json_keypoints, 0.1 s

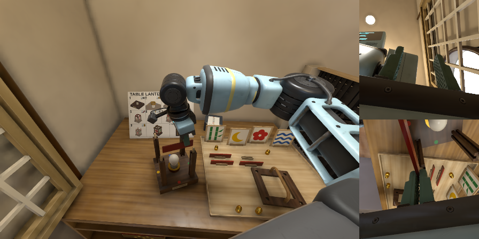R 433 -155 1113, 1 -20 -98, 100 2 1, 4. L 118 266 1051, 48 5 88, 4 100 -7, 52. Base. Camera 103 -27 1455, 78 -25 -57, -30 -95 0
{"right": {"points": [432.2, -130.9, 1230.6, 421.4, -155.2, 1113.0, 445.3, -154.8, 1113.1]}, "left": {"points": [60.7, 260.4, 945.6, 119.7, 301.5, 1048.1, 117.0, 230.2, 1053.3]}, "base": [0.0, 0.0, 0.000]}

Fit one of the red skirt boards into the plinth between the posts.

{"right": {"points": [432.5, -134.3, 1222.8, 423.2, -154.5, 1104.4, 443.2, -154.2, 1104.5]}, "left": {"points": [60.7, 260.4, 945.6, 119.7, 301.6, 1048.1, 117.0, 230.2, 1053.3]}, "base": [-0.2, 0.2, 0.000]}
